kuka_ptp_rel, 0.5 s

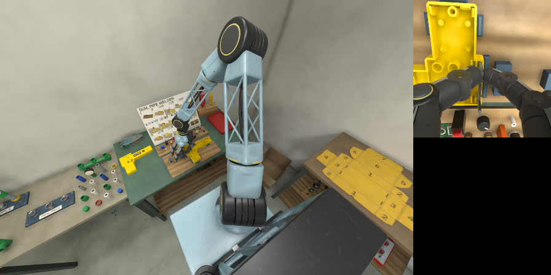R joints 34 41 40 127 -46 32 -51, 547 8 62, -7 5 -100, -3 100 5, 0, tips 0 -12 175, 30 95 176, 0 9 177, -30 95 176. Torso joints 538. Base. Camera 6 165 875, 55 -32 -77, -51 -86 0

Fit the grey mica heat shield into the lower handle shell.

PTP_REL {A1 -3.18, A2 -1.57, A3 -4.74, A4 3.14, A5 -5.56, A6 -7.69, A7 5.34}
